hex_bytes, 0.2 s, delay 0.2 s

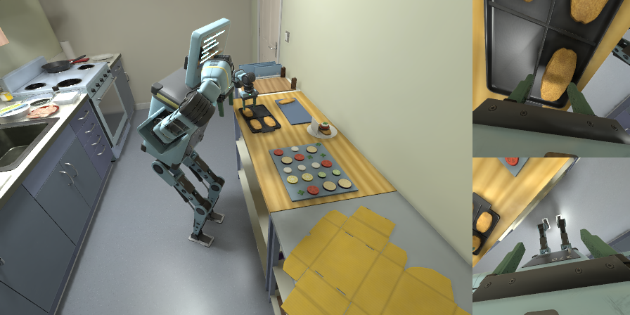R -75 517 1032, 0 100 0, -35 0 -94, 110. L 51 770 1534, 0 100 0, -94 0 -35, 67. Base. Camera 823, -3 62 78, 100 6 0

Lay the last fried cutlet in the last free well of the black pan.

80080080080080080000081E6A57E07F9801621636800800800
